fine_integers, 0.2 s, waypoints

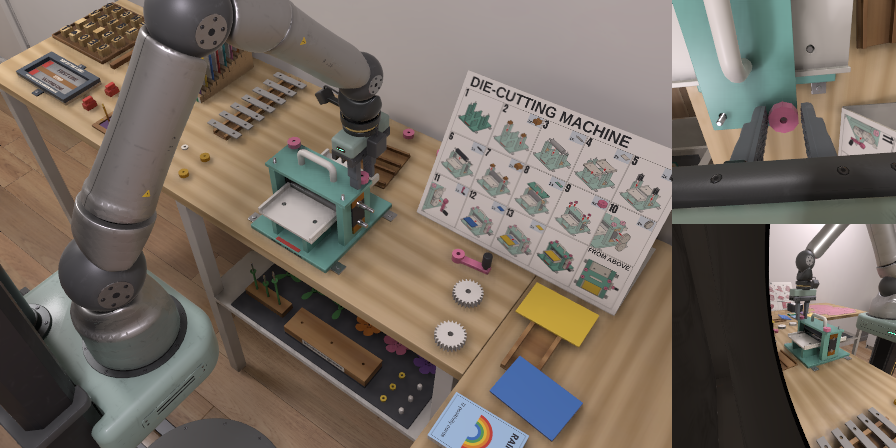R 517 -91 144, 0 0 -100, 100 0 0, 30. Camera -168 -634 981, 50 45 -74, 63 -78 -5
51653,-9068,14428,22162,22223,36,3038

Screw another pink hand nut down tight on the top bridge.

51625,-9077,14321,23507,20799,20,1693
